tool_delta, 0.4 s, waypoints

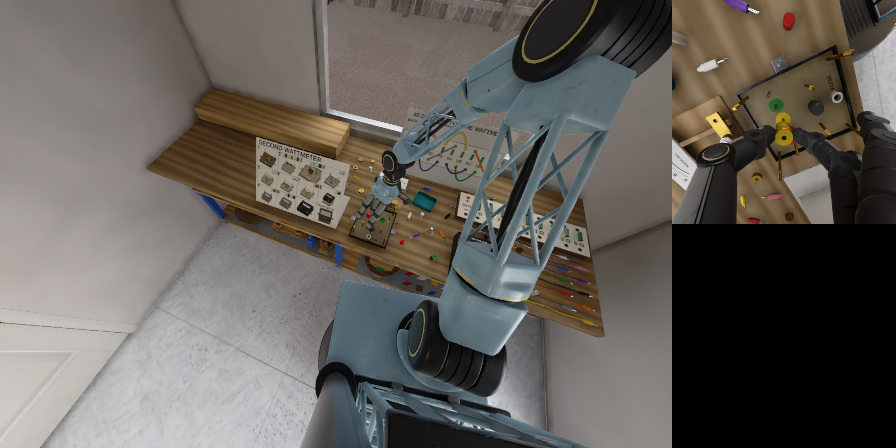R 193 809 535, -4 100 -4, -76 -5 -64, 19, tips 0 -23 176, 30 102 173, 0 20 178, -30 100 174. Base. Camera 1663, 0 87 49, 100 0 0

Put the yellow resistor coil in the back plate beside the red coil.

R491503519501499499485t500505499i500500500m500492498r500500500 B500500500
